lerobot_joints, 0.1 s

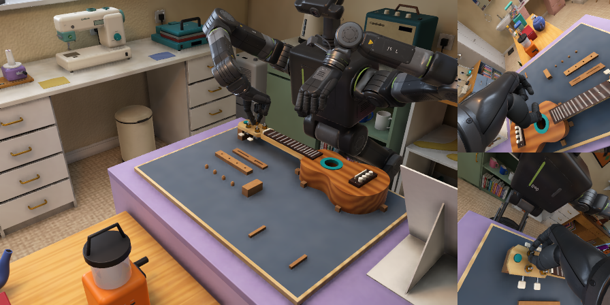R joints 131 11 -118 81 -19 91 67, 393 -16 86, -4 1 -100, -97 22 4, 0, tips 11 36 124, 17 57 126, 7 45 63, -10 43 56, -22 42 51. L joints 150 60 -103 119 94 -85 59, 433 235 203, 0 0 -100, -100 0 0, 10, tips 17 -29 106, 17 -65 108, 6 -43 74, -10 -40 66, -21 -39 59. Torso joints 166. Base. Camera 1245 870 686, -55 -66 -51, -77 64 -1
{"right_j1.pos": 131.2, "right_j2.pos": 11.2, "right_j3.pos": -118.0, "right_j4.pos": 81.3, "right_j5.pos": -18.9, "right_j6.pos": 91.3, "right_j7.pos": 66.9, "right_grip.pos": 0, "right_thumb_x.pos": 11.2, "right_thumb_y.pos": 36.1, "right_thumb_z.pos": 124.1, "right_index_x.pos": 17.0, "right_index_y.pos": 56.9, "right_index_z.pos": 125.9, "right_middle_x.pos": 6.6, "right_middle_y.pos": 45.4, "right_middle_z.pos": 63.1, "right_ring_x.pos": -9.8, "right_ring_y.pos": 43.0, "right_ring_z.pos": 55.6, "right_little_x.pos": -22.2, "right_little_y.pos": 42.0, "right_little_z.pos": 50.5, "left_j1.pos": 149.9, "left_j2.pos": 60.0, "left_j3.pos": -103.3, "left_j4.pos": 119.1, "left_j5.pos": 94.4, "left_j6.pos": -84.7, "left_j7.pos": 58.5, "left_grip.pos": 11, "left_thumb_x.pos": 17.3, "left_thumb_y.pos": -28.9, "left_thumb_z.pos": 106.3, "left_index_x.pos": 17.5, "left_index_y.pos": -64.6, "left_index_z.pos": 108.0, "left_middle_x.pos": 6.3, "left_middle_y.pos": -43.4, "left_middle_z.pos": 74.2, "left_ring_x.pos": -9.9, "left_ring_y.pos": -40.2, "left_ring_z.pos": 66.0, "left_little_x.pos": -21.1, "left_little_y.pos": -38.8, "left_little_z.pos": 59.5, "t1.pos": 166.4, "forward.pos": 0.0, "left.pos": 0.0, "turn_left.pos": 0.0}

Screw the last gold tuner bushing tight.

{"right_j1.pos": 132.7, "right_j2.pos": 16.4, "right_j3.pos": -119.7, "right_j4.pos": 86.8, "right_j5.pos": -16.2, "right_j6.pos": 80.4, "right_j7.pos": 78.2, "right_grip.pos": 0, "right_thumb_x.pos": 24.8, "right_thumb_y.pos": 72.1, "right_thumb_z.pos": 106.2, "right_index_x.pos": 23.5, "right_index_y.pos": 21.7, "right_index_z.pos": 106.0, "right_middle_x.pos": 6.6, "right_middle_y.pos": 44.7, "right_middle_z.pos": 63.6, "right_ring_x.pos": -9.9, "right_ring_y.pos": 42.5, "right_ring_z.pos": 55.8, "right_little_x.pos": -21.7, "right_little_y.pos": 41.6, "right_little_z.pos": 50.7, "left_j1.pos": 150.0, "left_j2.pos": 60.0, "left_j3.pos": -103.3, "left_j4.pos": 119.1, "left_j5.pos": 94.4, "left_j6.pos": -84.8, "left_j7.pos": 58.5, "left_grip.pos": 11, "left_thumb_x.pos": 17.3, "left_thumb_y.pos": -29.0, "left_thumb_z.pos": 106.3, "left_index_x.pos": 17.2, "left_index_y.pos": -65.1, "left_index_z.pos": 107.8, "left_middle_x.pos": 6.3, "left_middle_y.pos": -43.6, "left_middle_z.pos": 74.5, "left_ring_x.pos": -9.9, "left_ring_y.pos": -40.2, "left_ring_z.pos": 66.2, "left_little_x.pos": -21.6, "left_little_y.pos": -38.8, "left_little_z.pos": 59.5, "t1.pos": 166.0, "forward.pos": 0.1, "left.pos": 0.0, "turn_left.pos": 0.0}
